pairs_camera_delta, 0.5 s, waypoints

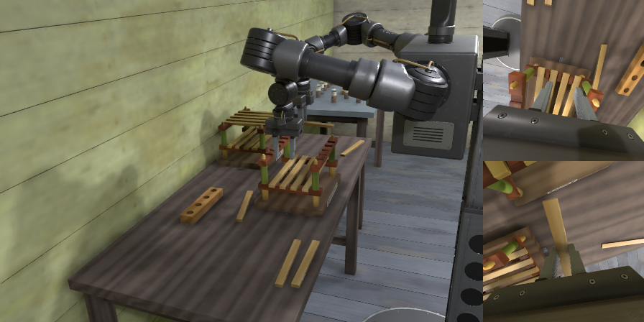R 256 -167 1794, 9 91 41, 51 -40 76, 21. L 140 -20 1404, 6 92 38, -93 -9 37, 41. Base. Camera 715, -6 -93 -37

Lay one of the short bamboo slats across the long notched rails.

R: position x=-30 y=+27 z=-163 rotation rx=+2.8 ry=-6.1 rz=-4.8 grip=-20 | L: position x=+10 y=+123 z=-122 rotation rx=-0.7 ry=-1.1 rz=-0.6 | base forward=+0 left=+0 turn_left=+0.0
